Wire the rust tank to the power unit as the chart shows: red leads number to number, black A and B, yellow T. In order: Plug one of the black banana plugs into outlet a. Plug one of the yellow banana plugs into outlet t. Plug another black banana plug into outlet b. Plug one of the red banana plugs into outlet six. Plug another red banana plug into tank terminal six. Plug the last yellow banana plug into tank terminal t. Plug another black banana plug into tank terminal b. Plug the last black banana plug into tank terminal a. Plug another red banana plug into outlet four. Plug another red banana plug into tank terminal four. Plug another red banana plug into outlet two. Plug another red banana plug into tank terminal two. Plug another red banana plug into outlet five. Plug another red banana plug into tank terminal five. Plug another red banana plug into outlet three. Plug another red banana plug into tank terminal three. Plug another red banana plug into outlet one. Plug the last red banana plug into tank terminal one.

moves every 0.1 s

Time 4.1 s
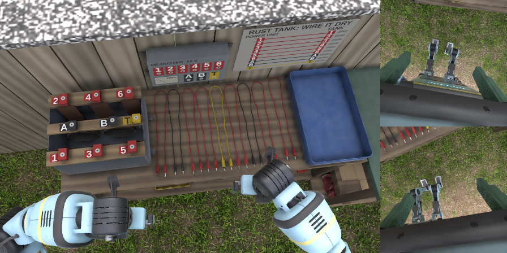C572 R551733277500600500600500498110e593697215 L462718256500600500600500499110e395700247

hold
R500497500e498495498 L500497500
R500491499e496486494 L500491499e499489496
R500483499501500500500e494477492 L500483498501500500500e499481494
R500476499e493472492 L500476498e501478494
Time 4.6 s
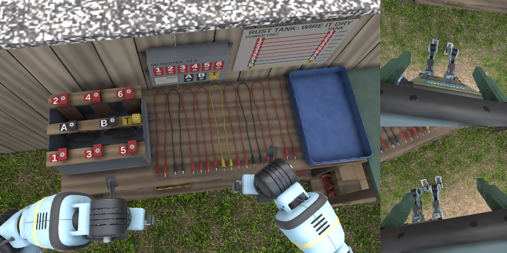C572 R551728276500600501600500498110e591692213 L462712255501600501600499499110e395696245

R500473499e492472494 L500474499e503477495
R500475500e494474495 L500476500e502478496
R500477500e495475496 L500478500e501479496
R500481500e497477496 L500481500e500480497
R500481500e497476496 L500480500e500480497
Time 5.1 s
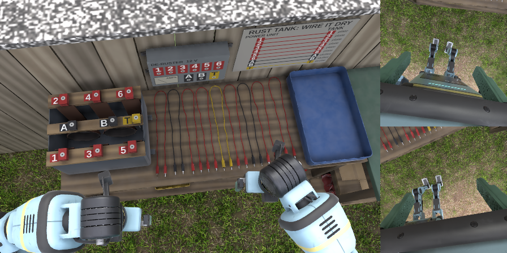C572 R551714276500600501600500498110e588677211 L462699255500600501600500499110e396684243

R500479500e496475496 L500479501e501479496
R500482501e496476497 L500482501e500481497
R500490502e498479499 L500489502e498484499
R500499502499500500500e499489501 L500498503499500500500e498493500
hold
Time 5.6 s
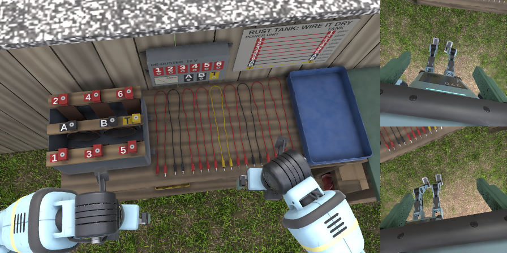C572 R551709277500600499600500498110e586666210 L462693256500600500600500499110e396675242

R500502501
hold
R500498499
B501500501
L500500500 B505498509
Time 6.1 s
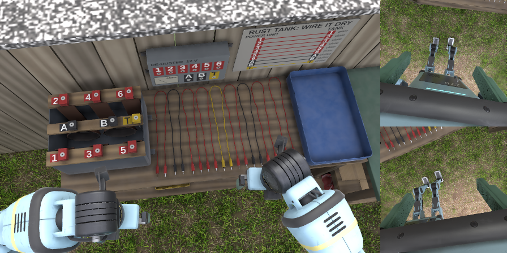C572 R551709277500600500600500499110e586666210 L461693256500600500600500499110e396675242

B512495523
B520492538
B528490551
B534489561
B538488568
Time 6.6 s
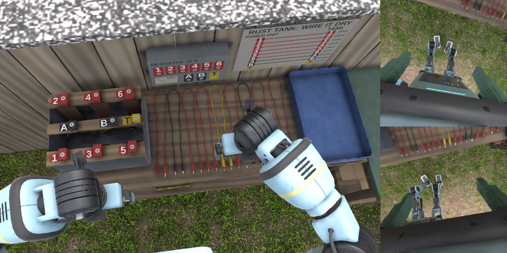C572 R537709299500600500599500514110e582666239 L452693264500600500599500514110e389675240

B539487571
B538488570
B536489565
B532489558
B526491549
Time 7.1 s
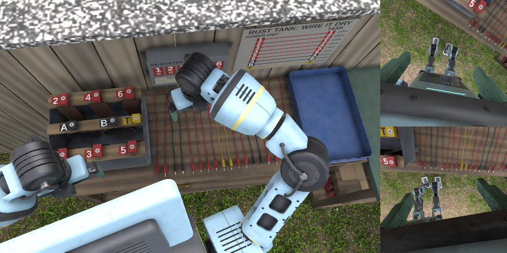C572 R503709333501600500592499540110e565666283 L431693277501600500591500541110e378675236

B519493536
B511496520
hold
hold
hold
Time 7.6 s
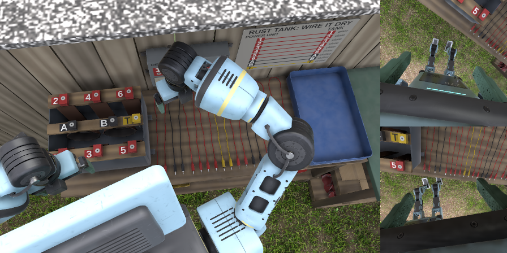C572 R497709337501600500589500545110e558666295 L427693278500600500589500545110e375675235

hold
hold
hold
hold
hold
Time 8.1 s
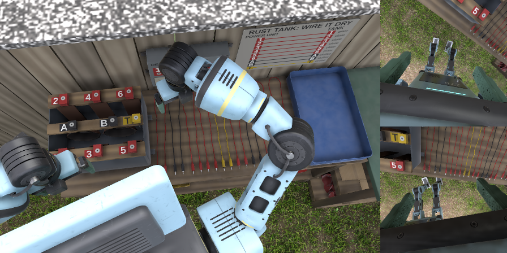C572 R496709338501600500589500545110e558666295 L427693278500600500589500545110e375675235

hold
R500500501
R501500502501499501500
R501500503502498503500
R502499504502498504500e508501497
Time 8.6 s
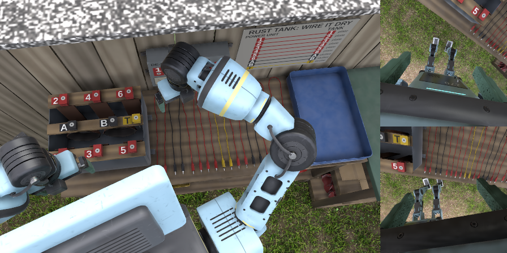C572 R497709339498600502588501547110e560667295 L427693278500600500589500545110e375675235

R503499506503498505500e509500495
R503498507504497507500e512502495
R503498508505496508500e514504495
R504497510506495509500e516504494
R504496511507494509500e517505493
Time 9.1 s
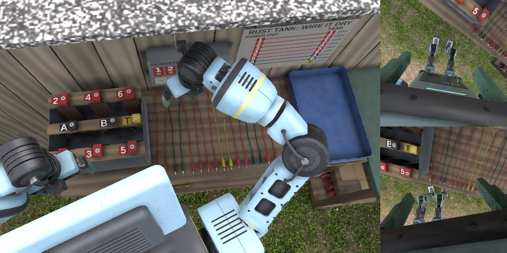C572 R498708343485598509585508552110e566668292 L427693278500600500589500545110e375675235

R504496512509494510500e519506493
R504495513510494511500e521508492
R505493513511493512500e522510492
R505493514512492513500e524512492
R504491514514491513500e524514491
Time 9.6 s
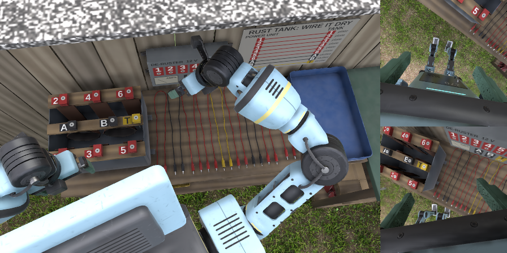C572 R501704351460588525573514567110e578673288 L427693278500600500589500545110e375675235

R504490514516491514500e525516491
R504489513517491514500e525519492
R503486512518491514500e524520492
R503485512520491515500e524524493
R502482511522492515500e523527494
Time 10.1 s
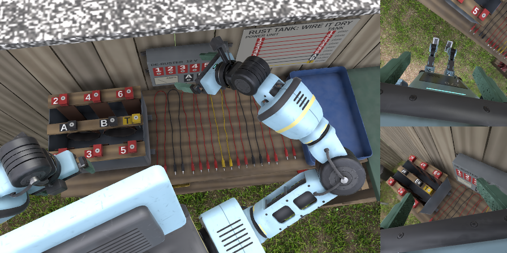C572 R502697358433561542556505582110e591684283 L427693278500600500589500545110e375675235

R501480508523492515500e521528495
R501479506525493515500e520530497
R501475503527494515500e518533499
R501471500529495515500e516535500
R503466497531498514500e512534501
